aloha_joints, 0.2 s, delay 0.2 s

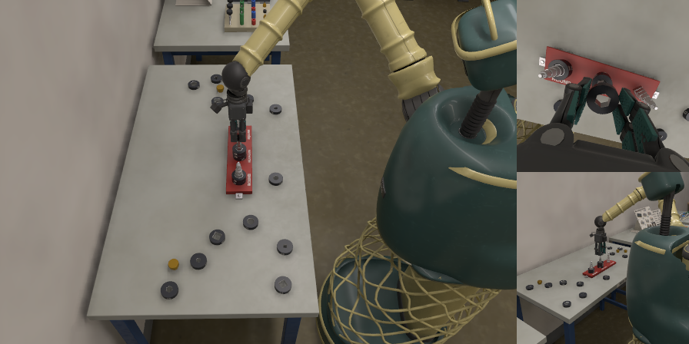R joints 144 35 27 117 -56 -55 40, 653 -237 142, 0 0 -100, 10 -100 0, 48. Torso joints 613. Base. Camera 509 769 1153, 5 -64 -77, -100 -8 1
[2.515, 0.615, 0.472, 2.038, -0.984, -0.955, 0.706, 0.43, 0.613, 0.000, 0.000, 0.000]

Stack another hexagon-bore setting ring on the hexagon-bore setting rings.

[2.466, 0.588, 0.440, 2.048, -1.018, -0.876, 0.743, 0.34, 0.613, 0.000, 0.000, 0.000]
